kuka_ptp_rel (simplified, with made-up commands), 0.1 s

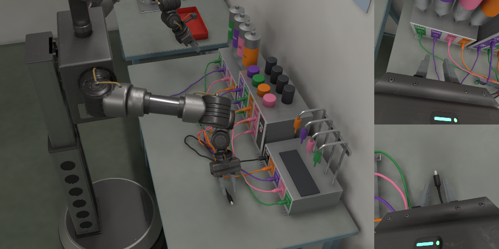R joints 90 23 -139 93 -74 -16 71, 493 -412 38, 3 -57 -82, -100 -7 0, 31. L joints 111 45 -124 128 -59 -33 -13, 539 298 219, 57 0 -82, 0 -100 0, 34. Torso joints 787. Base. Camera 108 -1381 1420, 16 69 -70, 97 -23 -1

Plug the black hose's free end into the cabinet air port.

R: PTP_REL {A1 -0.56, A2 0.18, A3 -0.19, A4 -0.76, A5 0.56, A6 -0.32, A7 -0.63}
L: PTP_REL {A1 -0.02, A2 0.09, A3 0.00, A4 -0.01, A5 0.06, A6 -0.01, A7 -0.12}
